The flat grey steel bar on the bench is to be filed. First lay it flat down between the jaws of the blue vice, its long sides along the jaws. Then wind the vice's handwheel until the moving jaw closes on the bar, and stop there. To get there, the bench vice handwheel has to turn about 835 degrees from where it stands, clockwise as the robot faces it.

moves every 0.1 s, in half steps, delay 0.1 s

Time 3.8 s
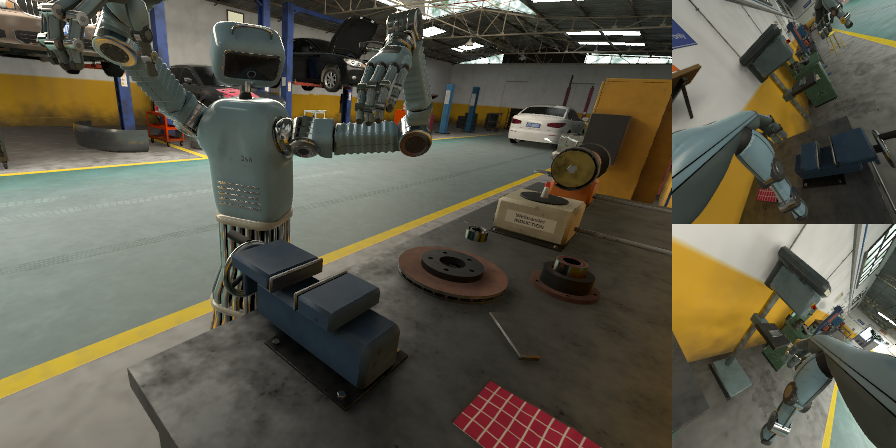C521 R418498393500600500467500406108t516523626i525655627m507655627r489656622l472656603e376481474 L520511434500600500533500594108t516477626i525345627m507345627r489344622l472344603e558526504

hold
L499500502e499502493
Le499512479
Le498514472
Le497516470
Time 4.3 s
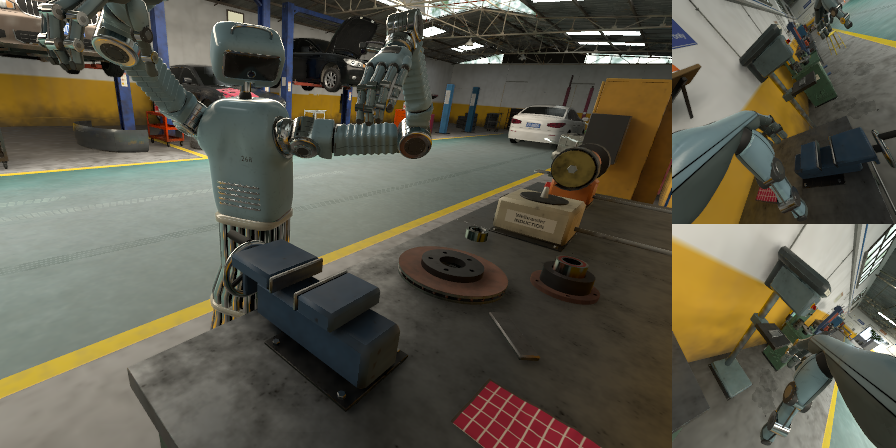C521 R418498393500600500467500406108t516523626i525655627m507655627r489656622l472656603e376481474 L520511434500600500533500594108t516477626i525345627m507345627r489344622l472344603e558527502

Le497514474
L508506497500494500500t500493501i500510500m500509500r500509500l500505503
R499498502 L530528488501480498500t500491502i500512500m500512500r500512500l500509503
L548548483501468498500t500489500i500512500m500512500r500512500l500510502e506526534
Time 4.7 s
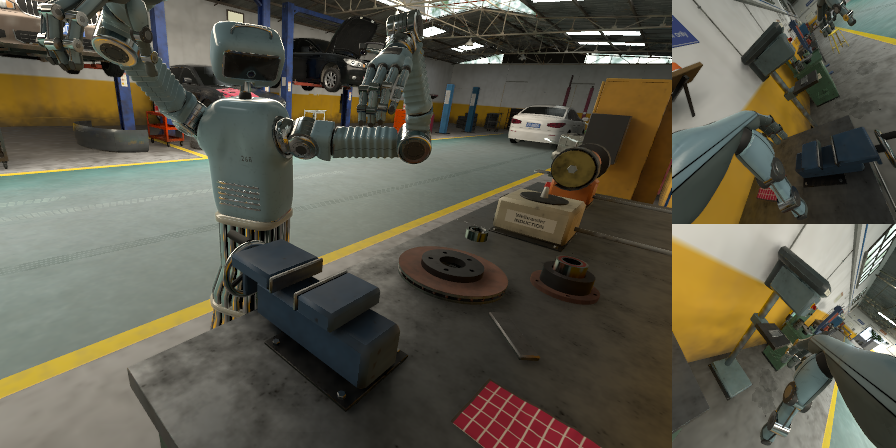C521 R418498393500600500467500406108t516523626i525655627m507655627r489656622l472656603e376481474 L521513433500600500529500596108t516474627i525350628m506349627r489349622l472347605e558530497

L556552480501464498500t500490500i500512500m500512500r500512500l500512500e506528538
L556552480499464497500t500488500i500512500m500512500r500512500l500511499
L554552479500464496500i500505500m500505500r500505500l500504499
L554552479500464496500i500505500m500505500r500505500l500504500
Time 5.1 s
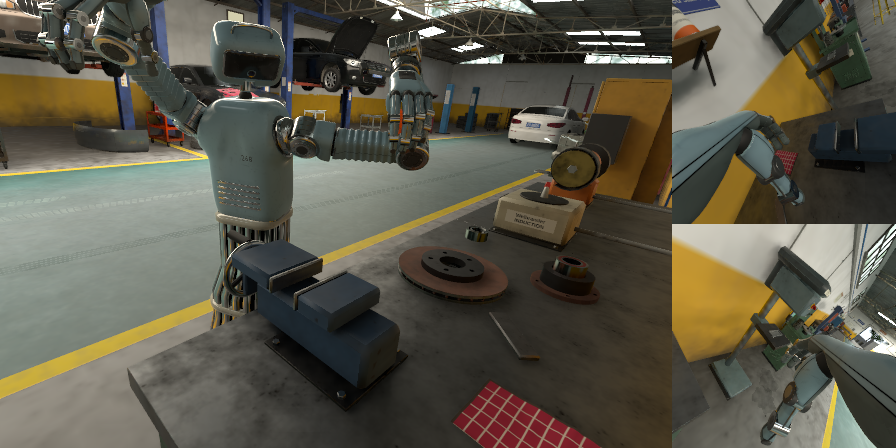C521 R418498393500600500467500406108t516523626i525655627m507655627r489656622l472656603e376481474 L533524428501600501503499600080t516462630i525366627m506365627r489365622l472363606e559536504

L556552480501464498500t500495498m500503500l500502500
L556552480501464498500
L556554480500464496500t500496500
L554554479500464496500t500499500i500502500m500501500
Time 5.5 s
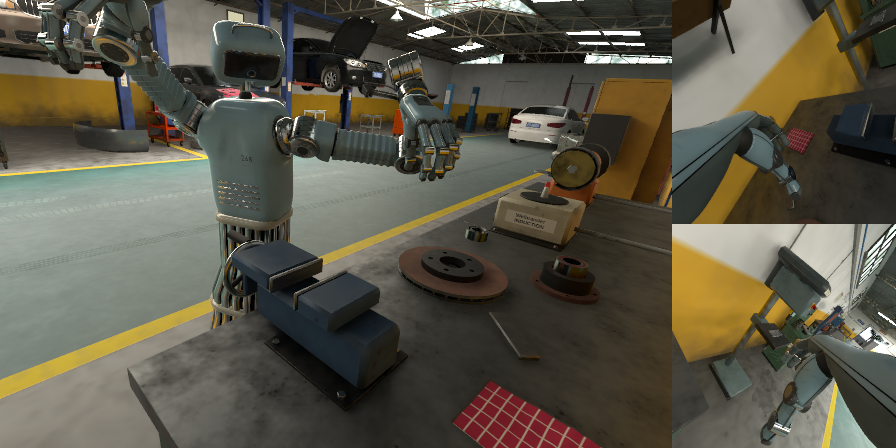C521 R418498393500600500467500406108t516523626i525655627m507655627r489656622l472656603e376481474 L546536424502600503476498597070t516455628i525369627m506368627r489368622l472365606e559540509

L554552479499464497500t500498500i500499500
L556552480499464497500t500499500i500499500e499498506
L557552478499464497500i500499500e503492504
Re501502498 L555552477500464496500e500498491
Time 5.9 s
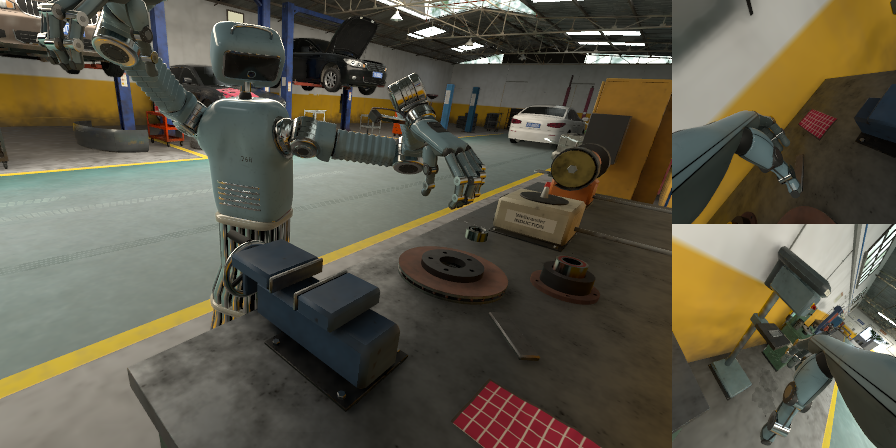C521 R418498393500600500467500406108t516523626i525655627m507655627r489656622l472656603e376481474 L558548419504600504450498587068t516453628i525369627m506369627r489368622l472365606e559541511

L555552477500464496500e498506481
Re498500499 L554552479499464497500e499500479
L556552480499464497500
L557552478499462497500
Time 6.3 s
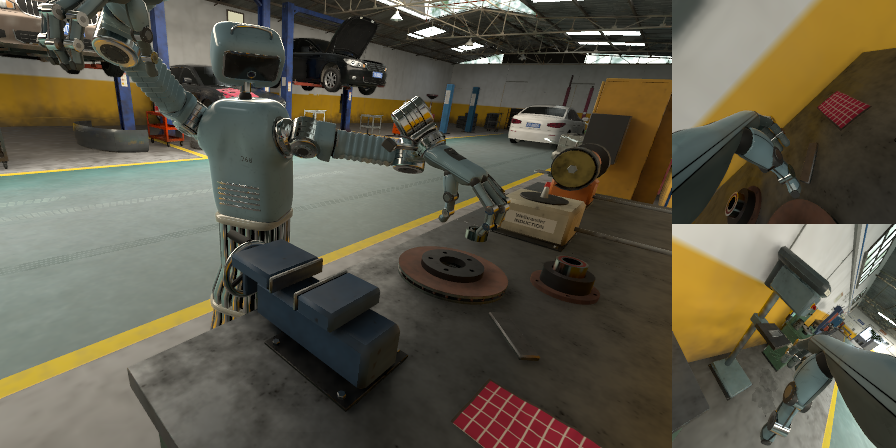C521 R418498393500600500467500406108t516523626i525655627m507655627r489656622l472656603e376482474 L570559414504600505429499570068t516453628i525369627m506369627r489368622l472365606e559541508

L555554477501462498500
L553552476502464496500
L552552478500464496500
L551554480499464497500
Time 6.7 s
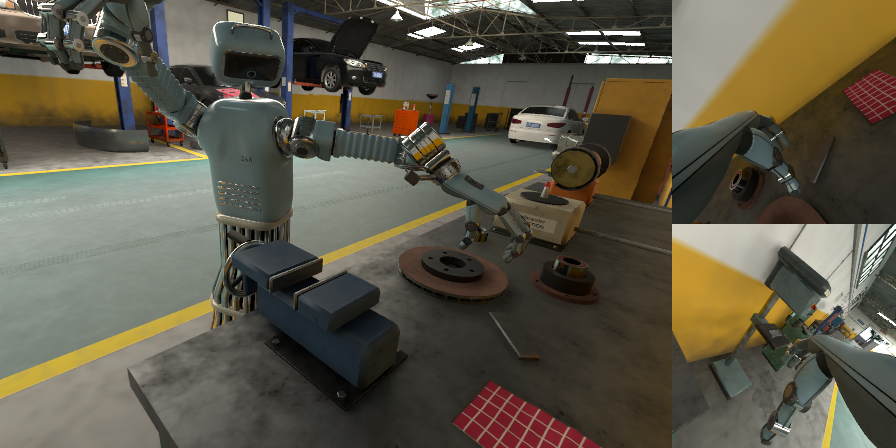C521 R418498393500600500467500406108t516523626i525655627m507655627r489656622l472656603e376481474 L582571410504600508412500548068t516453628i525369627m506369627r489368622l472365606e558539501

L551554480499464497500e489474444
L550554479500464496500e485476438
L546556482500464496500e480490433
Re500502500 L537560487499464497500e478516434
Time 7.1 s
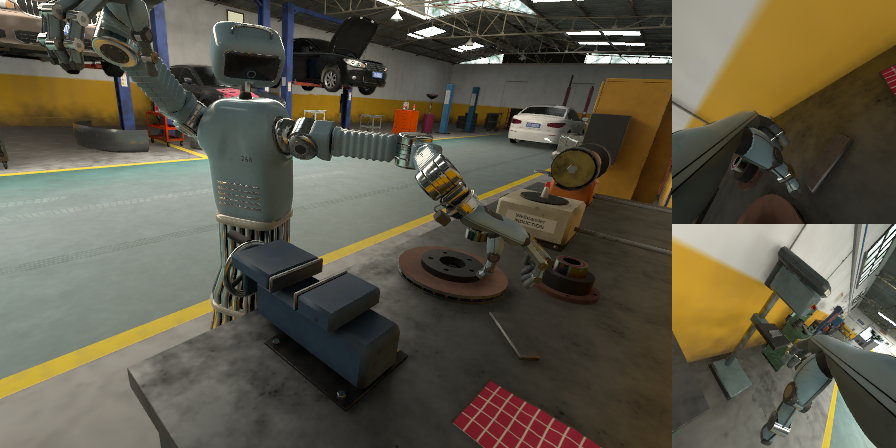C521 R418497393500600500467500406108t516523626i525655627m507655627r489656622l472656603e376481474 L593584405504599509403502523068t516453628i525369627m506369627r489368622l472365606e556534489

L523572493499468497500
L507570494499476497500
L498542499499488497500
L497510501
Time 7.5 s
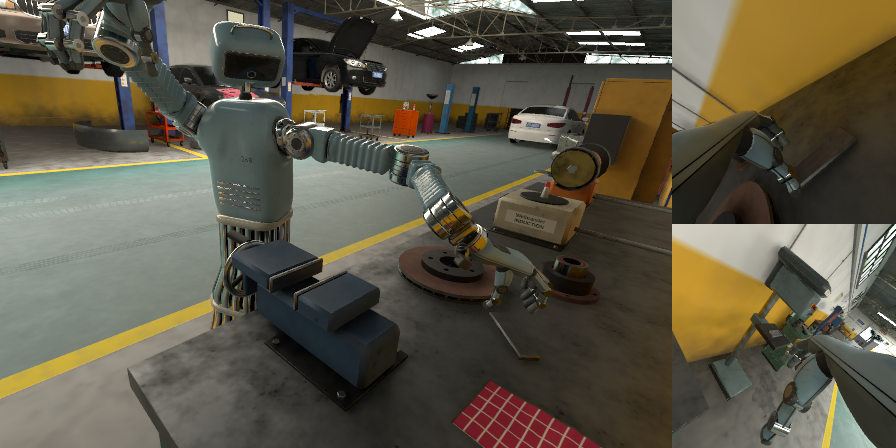C521 R418498393500600500467500406108t516523626i525655627m507655627r489656622l472656603e376482474 L597599404503599510400503502068t516453628i525369627m506369627r489368622l472365606e551543476

hold
hold
hold
L500512500t500496500i500503500m500504500r500504500l500504500
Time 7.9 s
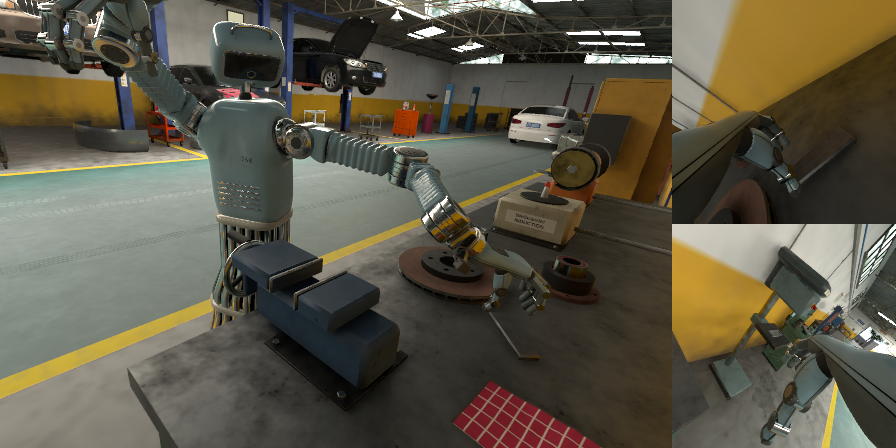C521 R418498393500600500467500406108t516523626i525655627m507655627r489656622l472656603e376482474 L597599404504599510400504502068t516453628i525369627m506369627r489368622l472365606e551544476

L499526502t500495500i500505500m500505500r500505500l500505500
L498530504t500495500i500505500m500505500r500505500l500505500
L499522502t500495500i500505500m500505500r500505500l500505500
L499518502t500498500i500501500m501500500r500505500l500504500
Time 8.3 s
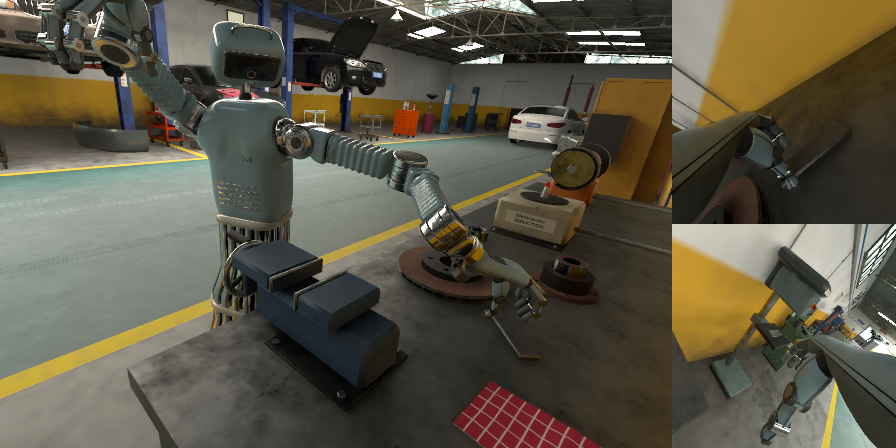C521 R418498393500600500467500406108t516523626i525655627m507655627r489656622l472656603e376482474 L597604404504599510400503502058t516448628i525373627m506374627r489373622l472370606e550546476

L499516502t500496500i500503500m500502500l500503500
L499510502i500503500m500502500
Lt500496500
Lt499500500i500501500m500501500
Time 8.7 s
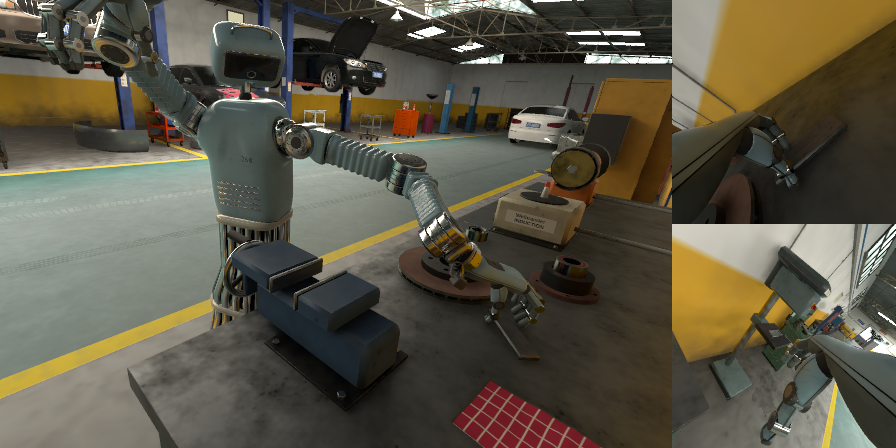C521 R418498393500600500467500406108t516523626i525655627m507655627r489656622l472656603e376482474 L597607404504599510400504502050t516444628i525377627m507377627r489377622l472374606e550549476

Lt499500500
Lt500501500
hold
Lt500496499i500505500m500505500r500505500l500505500
L499502502
Lt500495500i500505500m500505500r500505500l500505500
L499502502t500495499i500505500m500505500r500505500l500505500
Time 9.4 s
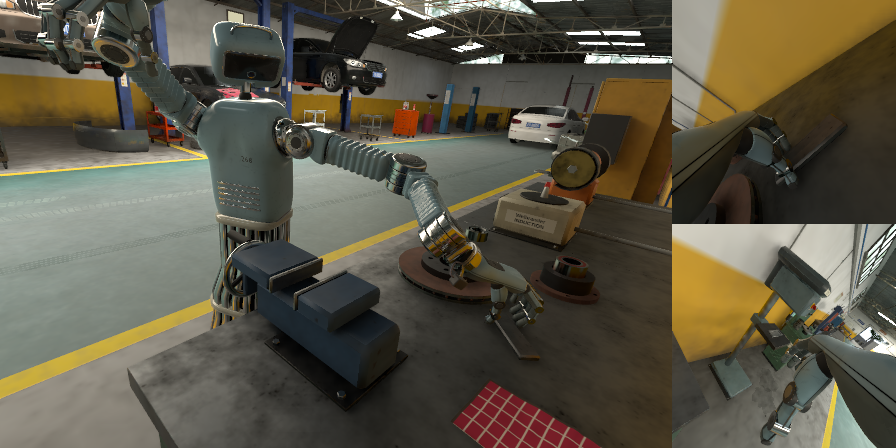C521 R418498393500600500467500406108t516523626i525655627m507655627r489656622l472656603e376482474 L597607404504599510400504502043t516441627i525381627m507381627r489381622l472378606e550549476

Lt500495499i500505500m500505500r500505500l500505500
Lt500501500i501500500m500501500r500505500l500505500
Lt500495500i500504500m500502500
Lt501487499i499510499m500505499
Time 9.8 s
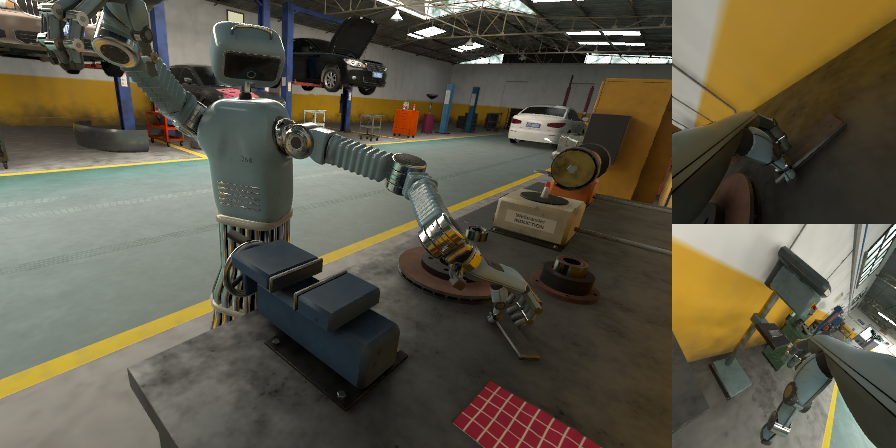C521 R418498393500600500467500406108t516523626i525655627m507655627r489656622l472656603e376482474 L597607405504599510400504502038t516438627i525384627m507384627r489386622l472384606e550549476

Lt501479497i498514498m500507498r500503500
L497492501
L496474500t501480496i499514497m500508498l500502500
L482454500498504499500
L457440502497512501500r500503500
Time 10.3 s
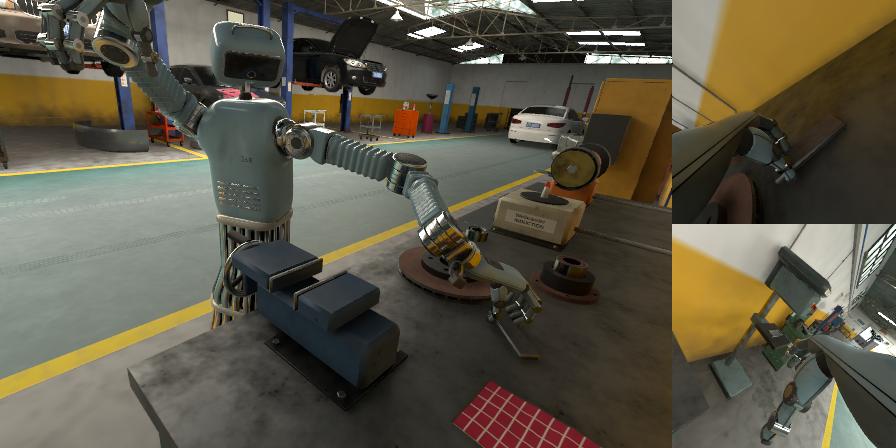C521 R418498393500600500467500406108t516523626i525655627m507655627r489656622l472656603e376482474 L597606405504599510400503502035t516436627i525384627m507384627r489387622l472385606e550548476

L436438505500516500500
L422440506500518500500e512446521
Re500498500 L418444506499518502500e509450519
L418444506499518502500
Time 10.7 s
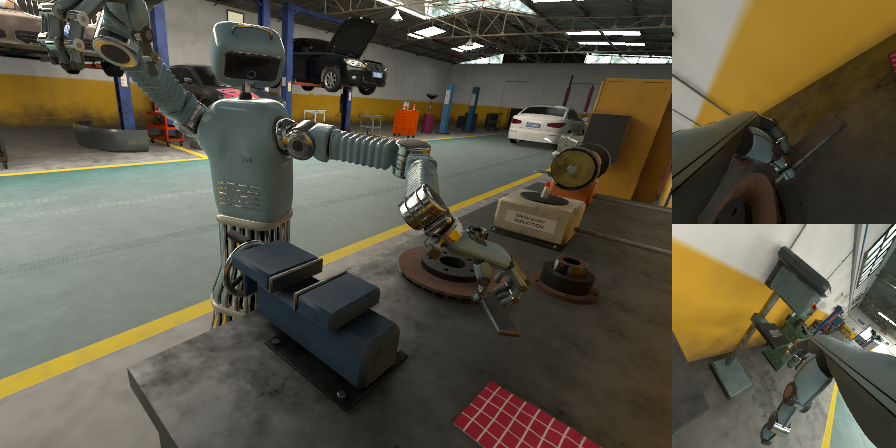C521 R418498393500600500467500406108t516523626i525655627m507655627r489656622l472656603e376482474 L585593405505599509401504512035t516436627i525385627m507384627r489387622l472387606e553537481

L418444506499520502500
L416444505500520500500
L416446505500520500500
L416448505499520502500
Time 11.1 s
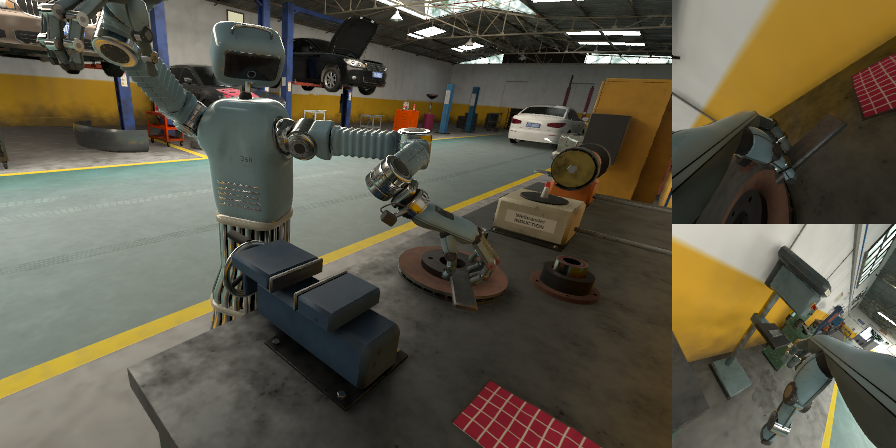C521 R418498393500600500467500406108t516523626i525655627m507655627r489656622l472656603e376481474 L567582407507599508404504527035t516436627i525385627m507384627r489387622l472387606e554531484

L415452507501520503500
L412458505499520502500e493470488
L407466505499520502500e486446482
L404476506499520502500e482440478
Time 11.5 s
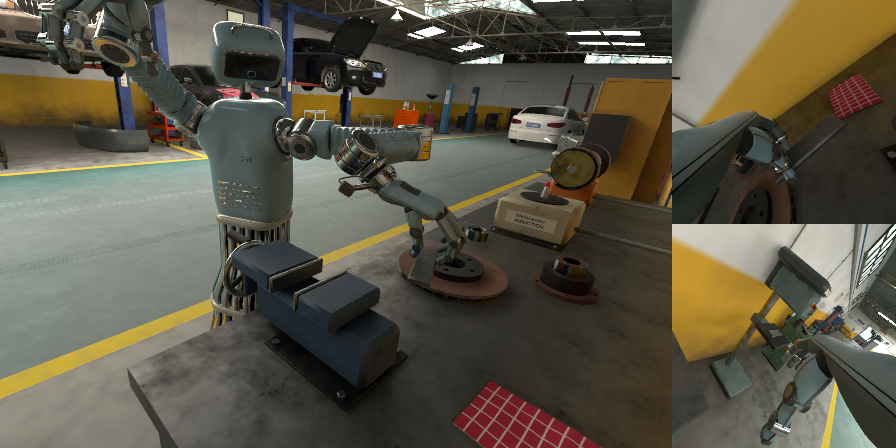C521 R418498393500600500467500406108t516523626i525655627m507655627r489656622l472656603e376481474 L549573408507600507409504541035t516436627i525385627m507384627r489387622l472387606e553527483

L403488505499520502500
L403498505499520502500
L404504506501520503500
L409506506501518503500e437406466
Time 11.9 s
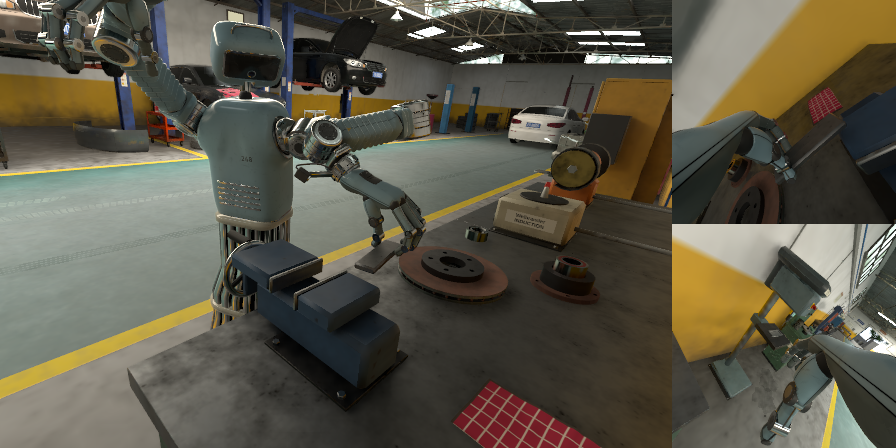C521 R418498393500600500467500406108t516523626i525655627m507655627r489656622l472656603e376481474 L528570409508600505416504554035t516436627i525385627m507384627r489387622l472387606e548512477

L420508506499516502500
L434508504499514502500
L454504503499510502500
hold
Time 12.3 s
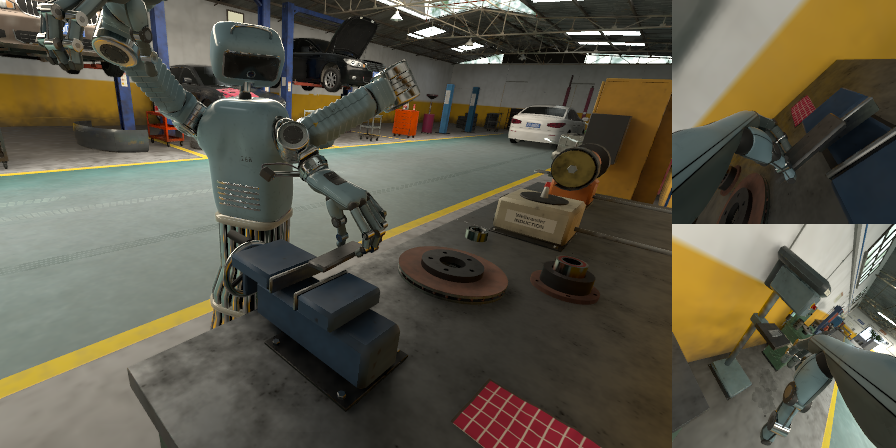C521 R418498393500600500467500406108t516523626i525655627m507655627r489656622l472656603e376481474 L512573410509599504423504564035t516436627i525385627m507384627r489387622l472387606e534495470

hold
L500496500
hold
hold
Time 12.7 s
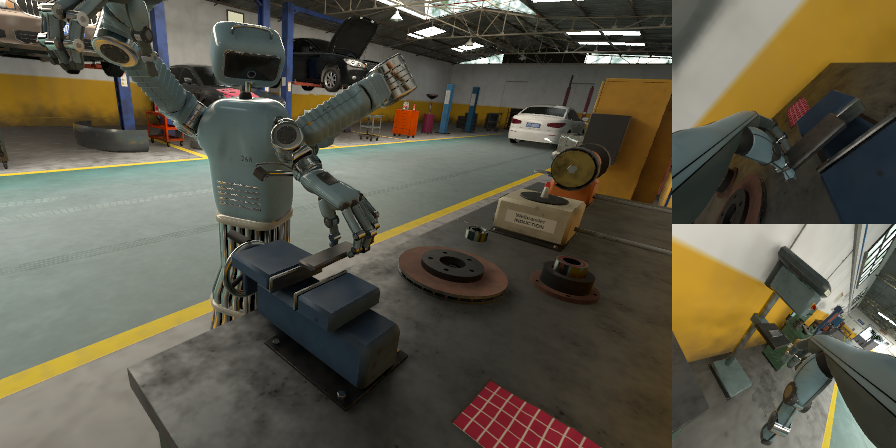C521 R418498393500600500467500406108t516523626i525655627m507655627r489656622l472656603e376481474 L509573410509600504424504565035t516436627i525385627m507384627r489387622l472387606e532493469

L497498501499500502500
L497496501
hold
hold
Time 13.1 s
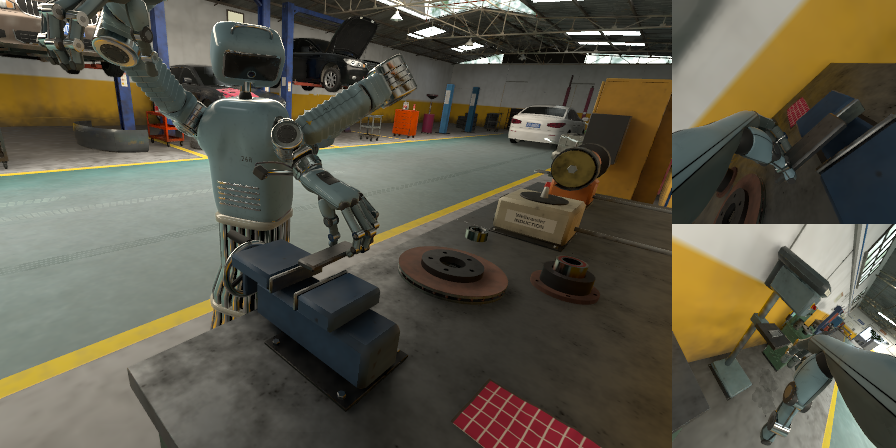C521 R418498393500600500467500406108t516523626i525655627m507655627r489656622l472656603e376481474 L509573410508600504424503565035t516436627i525385627m507384627r489387622l472387606e532494469

hold
L496518498
L495538496
L494538495500498500500
L494528495
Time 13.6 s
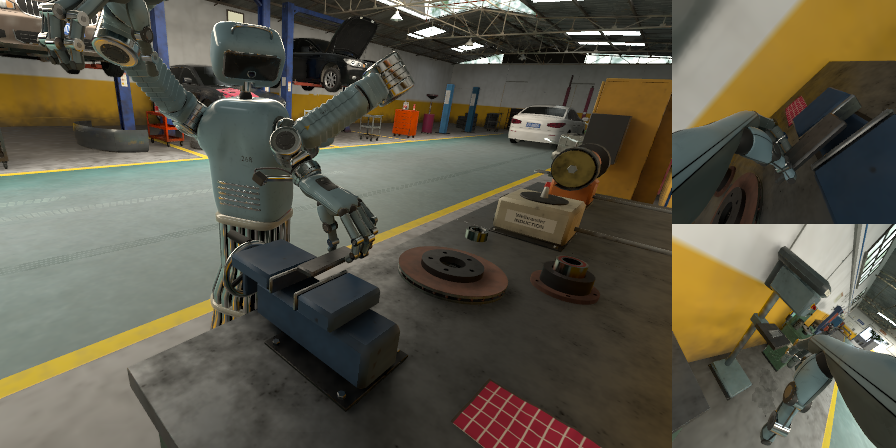C521 R418498393500600500467500406108t516523626i525655627m507655627r489656622l472656603e376481474 L508577409508600504424503565035t516436627i525385627m507384627r489387622l472387606e529492467

L495522497
L495518497t502481497
L495514496
L495510496
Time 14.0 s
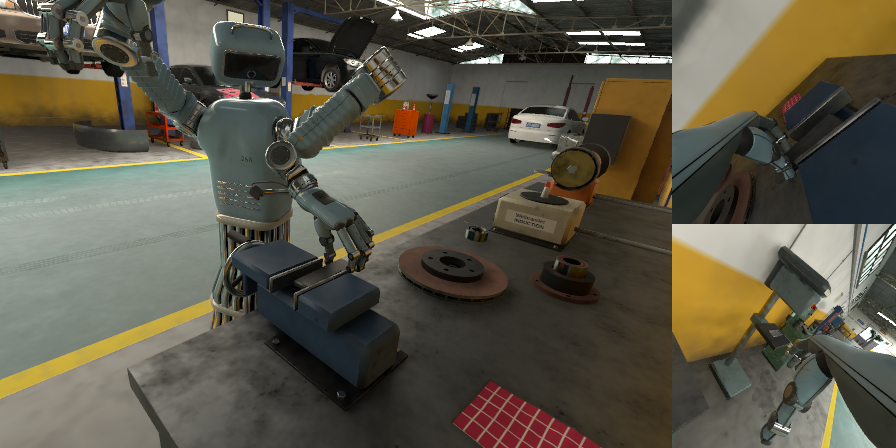C521 R418498393500600500467500406108t516523626i525655627m507655627r489656622l472656603e376481474 L507583408508600504424503565035t516436627i525385627m507384627r489387622l472387606e524492462

L498504499
hold
hold
L498498499
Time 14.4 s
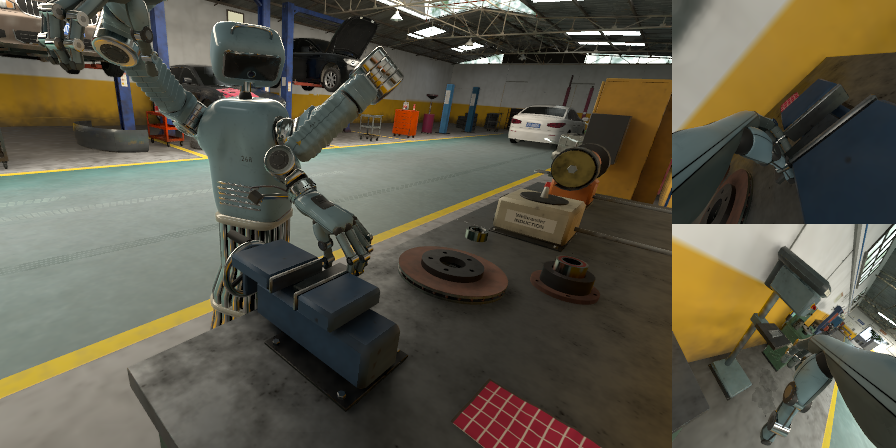C521 R418498393500600500467500406108t516523626i525655627m507655627r489656622l472656603e376481474 L507585408508600504424503564035t516435627i525384627m507384627r489387622l472387606e522492461

R500504504t500505500i500495500m500495500r500495500l500497502 L498500499t501486498i499511498m499506499
R505526518506504496500 Lt500495500i500504500m500502500r500501500
R511550534512506493500t500505500i500495500m500495500r500495500l500497502 Lt500501500i500499500m500499500r500499500l500499500
R512560541514508489500t500504501i500495500m500495500r500495500l500493501 L500498500t500503500i500497500m500497500r500496500l500496500
R512560541514508489500t500504502i500495500m500495500r500495500 Lt500504501i500495500m500495500r500494500l500494500
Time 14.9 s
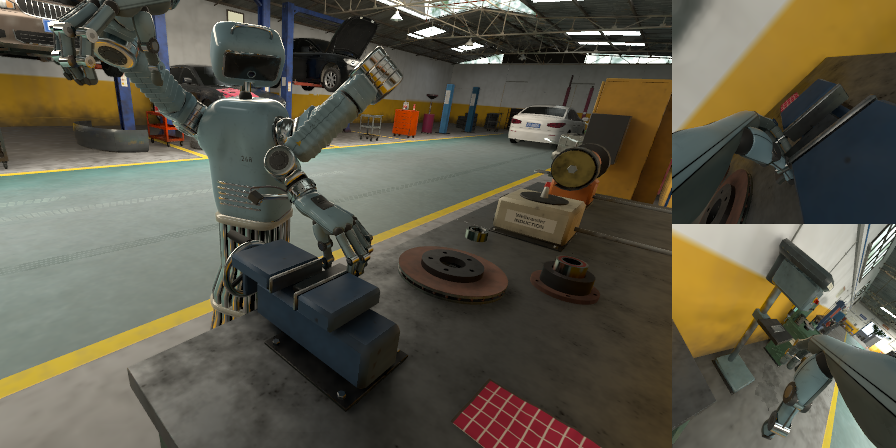C521 R419503397503600504465505406106t516528626i525650627m506650627r489651622l472653605e374483473 L507585408508600504424503564037t516437627i525384628m507384628r489387622l472387606e522492461

R514562540516508490500t500504500i500495500m500495500r500495500l500495500 Lt500512501i500489500m500489500r500485500l501488500
R516562541516506490500t500506499i500495500m500495500r500495500l500496499 L503500504i500488500m500492500r500489500
R514562540516506490500t500505499i500495500m500495500r500495500l500495500 L516500518t500507500i500489499l500492500
R514562542516508490500i500495500m500495500r500495500l500495500 L528498535i500497499l500495500
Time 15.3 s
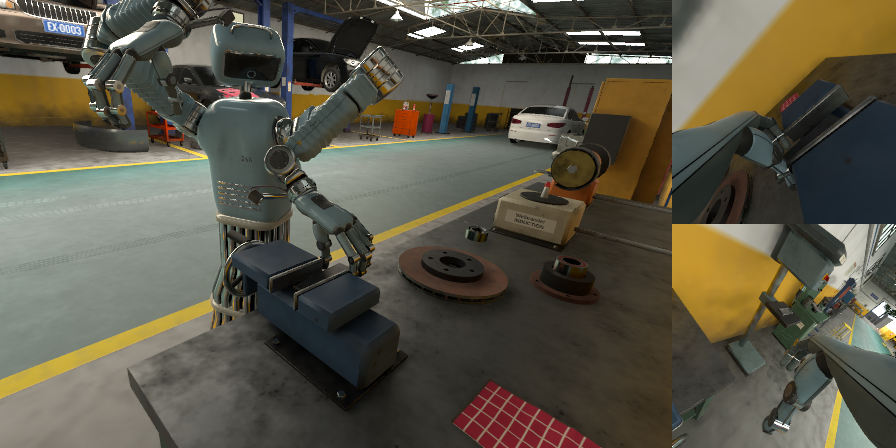C521 R423517406511598514461517410095t516533627i525644627m506644627r489645622l472645606e370487472 L507585408508600504424503565056t516447628i525374628m507374628r489374622l473376606e523492461

R515560543516508490500i500495500m500495500r500495500l500495500e489506499 L532500544i500503500
R515560543516506490500t500504498i500495500m500495500r500495500l500495500e488502503 L532502546l500498500
R512560541516506490500t500503500i500495500m500495500r500495500l500495500e488512497 L512502545
R512564541516508490500t500505500i500495500m500495500r500495500l500495500 L491504542
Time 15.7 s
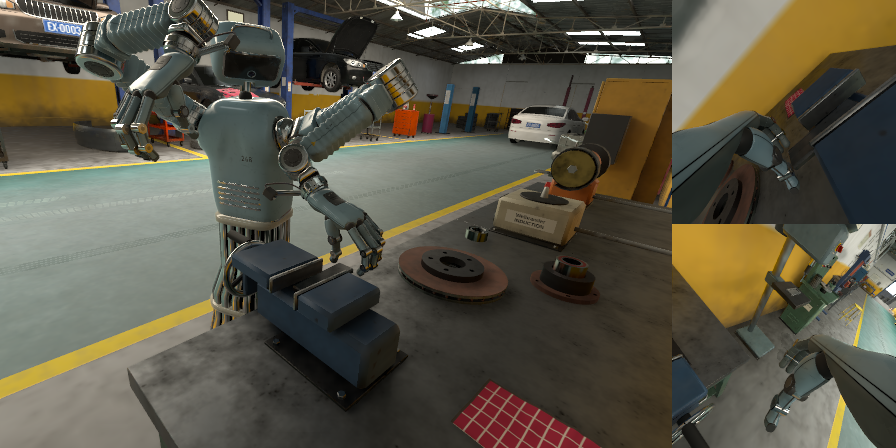C521 R427530416520595524458530415086t516536627i525638627m506638627r489638622l472638606e367490471 L513584416508600504424503565059t516449628i525372627m507373628r489373622l473371606e535497469

R513562539516508490500t500505500i500495500m500495500r500495500l500495500 L473504529i500501500
R514564540516508490500t500505500i500495500m500495500r500495500l500495500 L462504515
R514562540516506490500t500505500i500495500m500495500r500495500l500495500 L465504495
R514562542515506492500t500505500i500495500m500495500r500495500l500495500 L474502479
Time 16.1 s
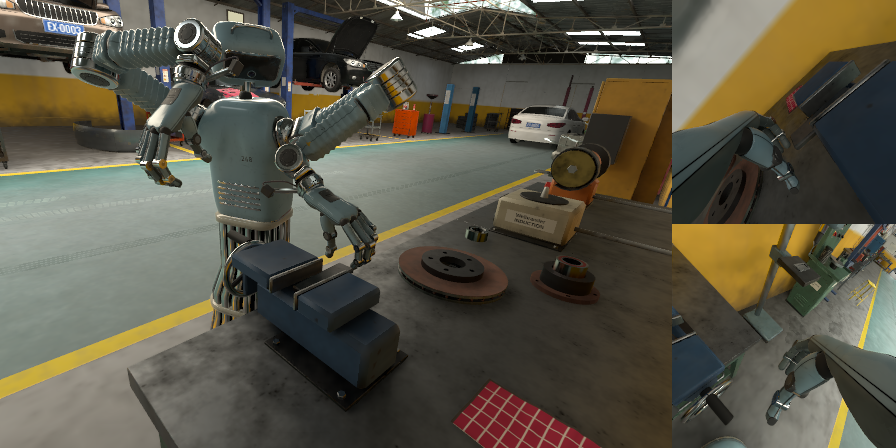C521 R430544425529590533455543422072t517543628i525631627m506632627r489632622l472631606e364496469 L509585423508600504424504565059t516449628i525374628m507373628r489373622l473371606e530494466

R514562542515508492500t499505500i500495500m500495500r500495500l500495500 L480500471e478498481
R515564543516508490500t499505500i500495500m500495500r500495500l500495500 L480500471e486508482
R514564540514506489500t500505500i500495500m500495500r500495500l500495500 L480498471e482504483
R513562539514506489500t500505500i500495500m500495500r500495500l500495500 L483496474
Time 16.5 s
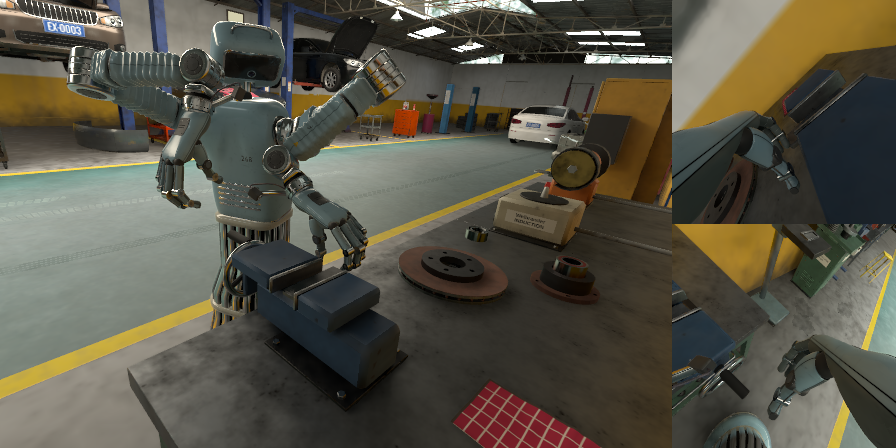C521 R434558435537583541455555430060t516550628i525625627m506626627r489626622l472625606e362503466 L504586417508600504424503564059t516449628i525374628m507373628r489373622l473371606e524493461

R514562542516508490500t500505500i500495500m500495500r500495500l500495500 L502492490
R515564543516508490500t500505500i500495500m500495500r500495500l500495500 L527484504
R516564541515508492500t500505499i500495500m500495500r500495500l500495500 L547474509
R520564538513506491500t500504499i500495500m500495500r500495500l500495500 L558466507
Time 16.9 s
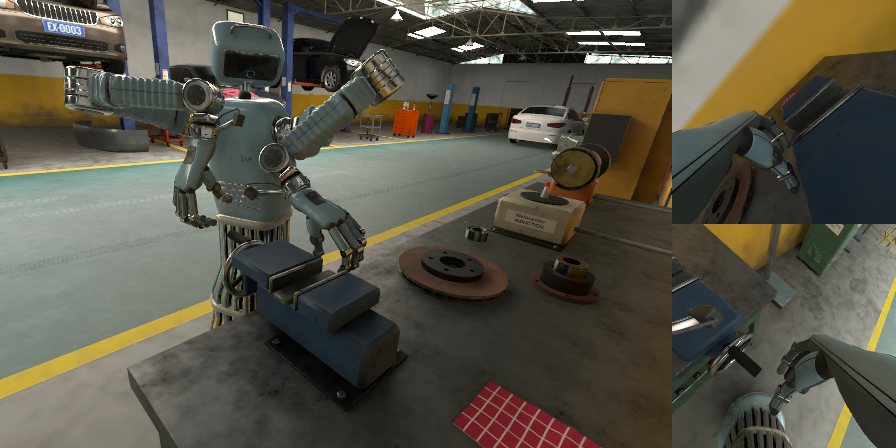C521 R437571444546575547456566439048t516555628i525619627m506620627r489620622l472618606e360512464 L504584414508600504424503565059t516449628i525374628m507373628r489373622l473371606e525493462

R526564530512506488500t500505499i500495500m500495500r500495500l500495500 L566458505
R532560517510506487500t500505499i500495500m500495500r500495500l500495500 L572454501
R538542494502504486500t500505499i500495500m500495500r500495500l500495500 L576454498e585646573
R543522474493504486500t500505499i500495500m500495500r500495500l500495500 L579452497e552616564
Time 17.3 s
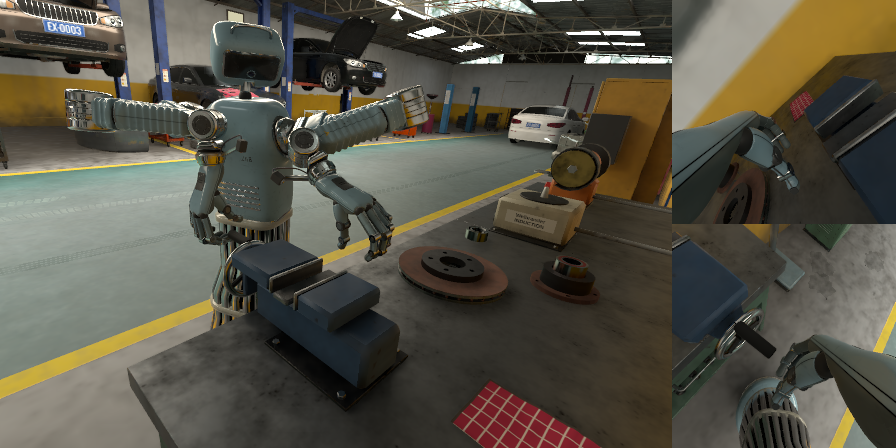C521 R443585450554566552459575448034t516563627i525613627m506614627r489614622l472612606e360523462 L518575415507600504424503565059t516449628i525374628m507373628r489373622l473371606e548512477

R539508468489502486500t500505502i500495500m500495500r500495500l500495500 L580448500e531564561
R534500470488500488500t500505500i500495500m500495500r500495500l500495500 L574450502e518536551
R532498469488500488500t500506499i500495500m500495500r500495500l500495500 L547468502
R530498470489500490500i500495500m500495500r500495500
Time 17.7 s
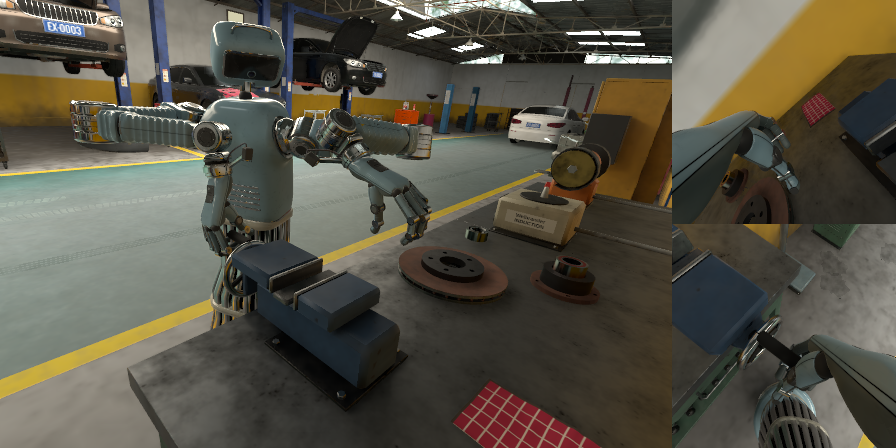C521 R452588444562563547467575443021t517570628i525607627m506607627r489608622l472606606e364528461 L535565415507600504424502565059t516449628i525374628m507373628r489373622l473371606e556530490

R517500482494500495500t500503499i500495500m500495500r500495500 L501498498
Ri500495500m500495500r500495500
Rt499500500
R498498499t500502500i500501500m500501500
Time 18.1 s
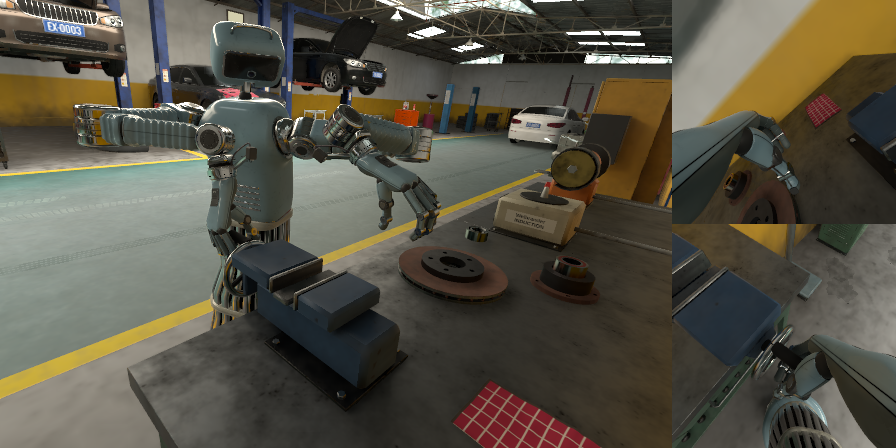C521 R457588440564562545470574440010t517575626i525601627m506601627r489602622l472603606e366529460 L537563414508600504424503565059t516449628i525374628m507373628r489373622l473371606e556531491

Rt500507498i500498499m500499499
R496496498t500503499i500499500m500499500
R486488487t500505498i500496499m500497499
R473478474t501506498i499494499m500497500
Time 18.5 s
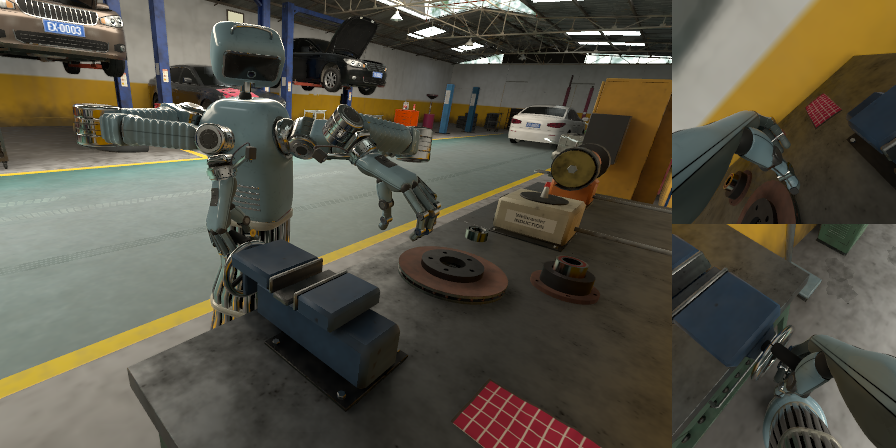C521 R457588439564562544470574440004t516579625i525599627m506600627r489600622l472603606e365529460 L537563414508600504424503565059t516449628i525374628m507373628r489373622l473371606e556531491

R462484462t500499501i500501500m500500501
R456498453t500498501i500500501m500500501r500496500l500497500
R453526449t500501500i500499500m500499500r500494500l500494500
R458552454m500499499
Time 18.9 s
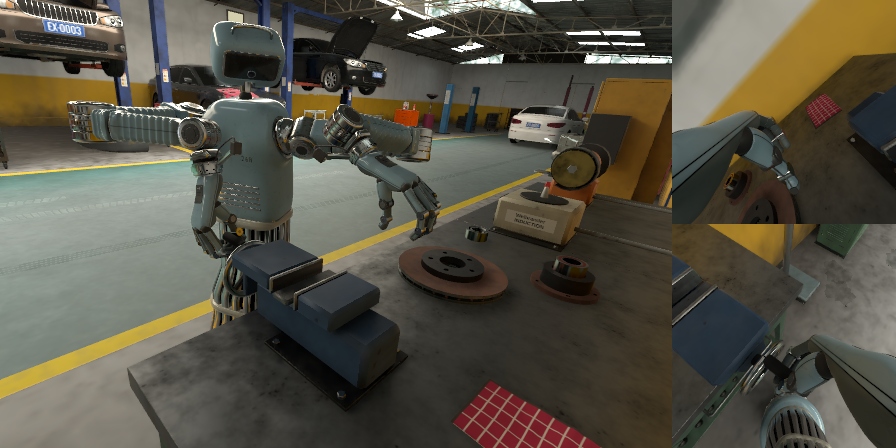C521 R450585432564562545470574440002t517579626i524597627m506598627r489599622l472602606e361528462 L537563415508600504424503565059t516449628i525374628m507373628r489373622l473371606e556531491

R477570478498502499500t500504498
R501578503498502499500t500508497i499496499m500498499
R519578520t501510496i499494498m500497499
R527576528t501509496
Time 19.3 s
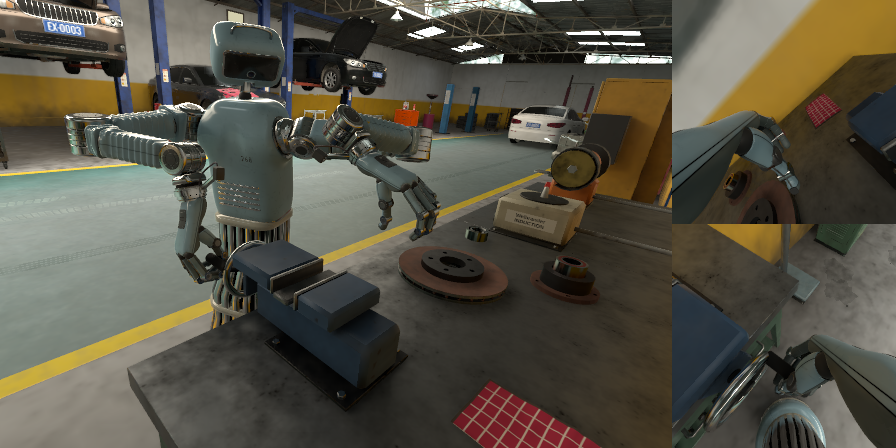C521 R445599426565562544470574440000t517583624i524594626m506597626r489594622l472597606e358536463 L537563414508600504424503565059t516449628i525374628m507373628r489373622l473371606e556531491

R525576527
R524576524t501506497
R530570530t501505498
R545562545m500499500
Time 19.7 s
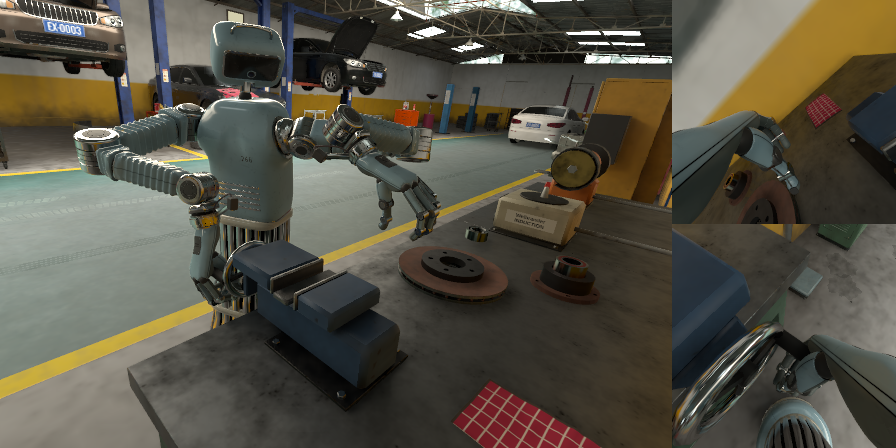C521 R449615431565562544470574440000t516586623i524594626m506595626r489594622l472597606e362546463 L537563414508600504424503565059t516449628i525374628m507373628r489373622l473371606e556531491

R559538558t501501499i500498499m500501500
R564512565t500497500i500501500m500502500
R560482561t500493502i501504501m500503501r500506500l501506500
R551456551t500493502
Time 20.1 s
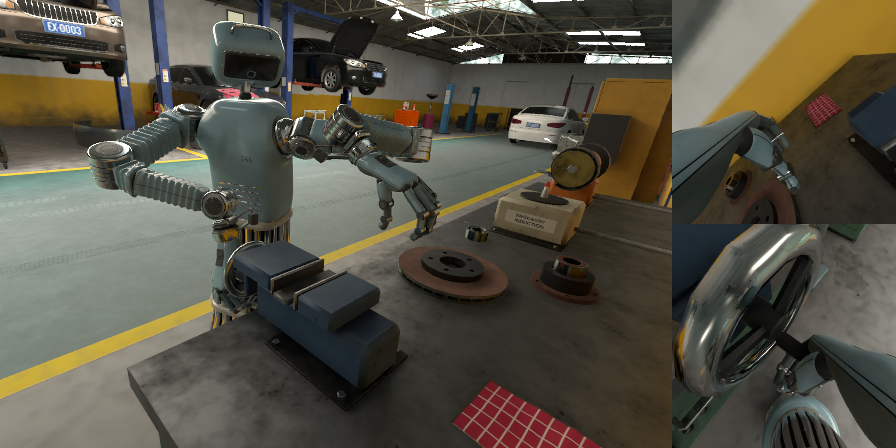C521 R460624442565561545471575440000t516584623i524595626m506596626r489594622l472597606e369553462 L537563415508600504424503565059t516449628i525374628m507373628r489373622l473371606e556531492

R539438538t500497501i500501500
R528430529t500506498i499495499m500498500r500496500l500495500
R512420512t501505499i499496499m500499500
R497416496t500502500i500498500l500495500
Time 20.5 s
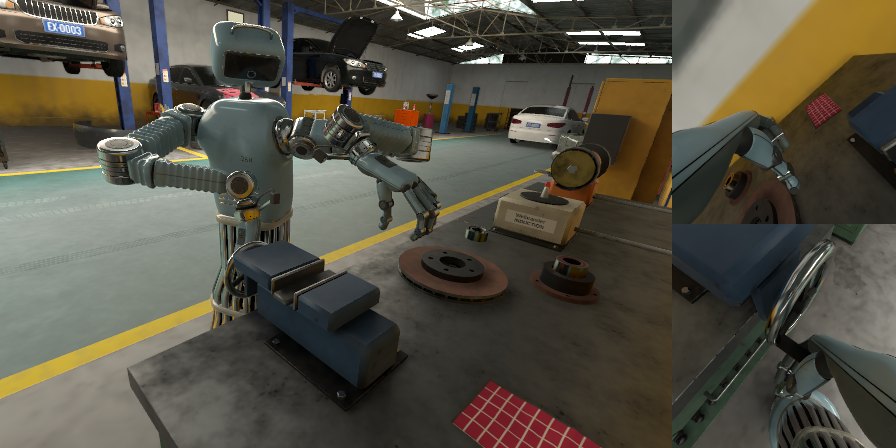C521 R469613450565562544470574440001t516580625i525597627m506598627r489599622l473601606e376548459 L537563414508600504424503565059t516449628i525374628m507373628r489373622l473371606e556531491

R488416488t500498501i500501500m500501500
R487418485
R474428470
R460442454t501500500i500499500
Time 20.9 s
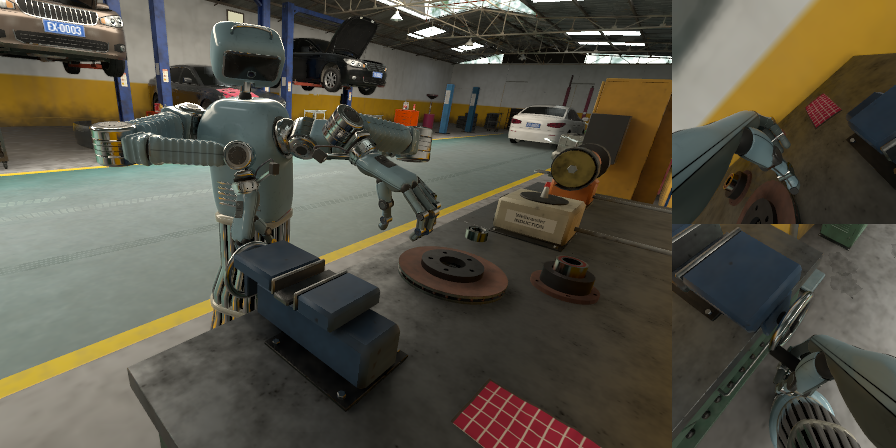C521 R467595448565562544470574440000t516581625i524596627m506598627r489594622l473597606e374537458 L537563414508600504424503565059t516449628i525374628m507373628r489373622l473371606e556531491

R449454445t500501500i500498500
R447464444m500499500
R444480441t500502499
R443500438t500502499r500503500l500503500
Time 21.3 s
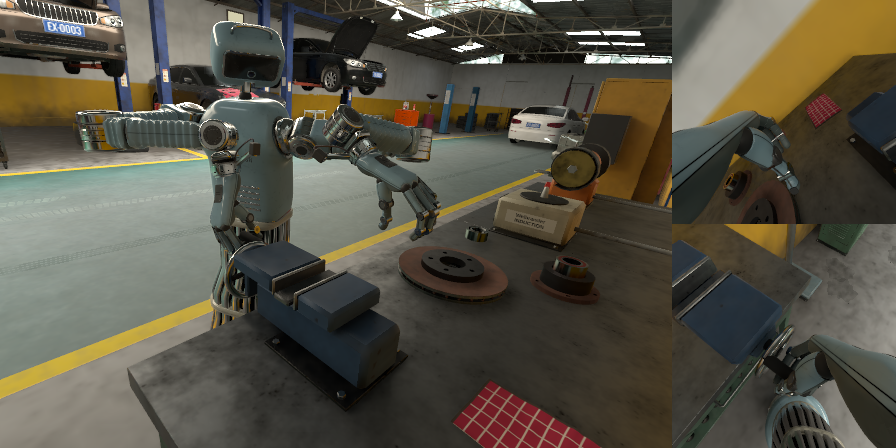C521 R458585438565562544470574440000t516582625i524595627m506598627r489594622l473597606e367532460 L537563414508600504424503565059t516449628i525374628m507373628r489373622l473371606e556531491

R446526441t500502499i499498499r499500500l500500499
R453546449t500502499r500499500
R472564471t500503499l500498500
R495576496i500497499
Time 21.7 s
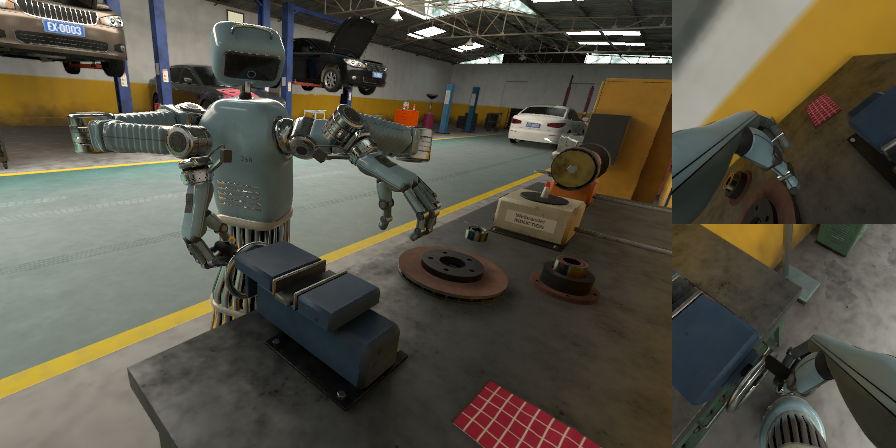C521 R447589426565562544470574440000t516583624i524595627m506597627r488595622l472597606e360535462 L537563414508600504424503565059t516449628i525374628m507373628r489373622l473371606e556531491

R514580518t501504498m500499499
R525578527i500497499
R527576528t501504498
R525576527i499497499m500499500
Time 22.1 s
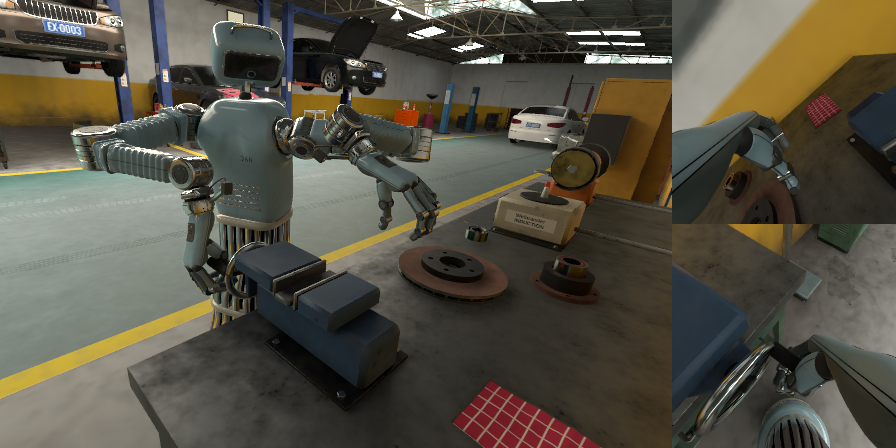C521 R448606427565562544470574440000t517584624i524594626m506596626r489594622l472596606e362544463 L537563414508600504424503565059t516449628i525374628m507373628r489373622l473371606e556531491

R528572529t501504499i499496499
R540566541t501505498m500499500
R555546557t501503499i500497499
R564520565t500499500i500499499m500501500
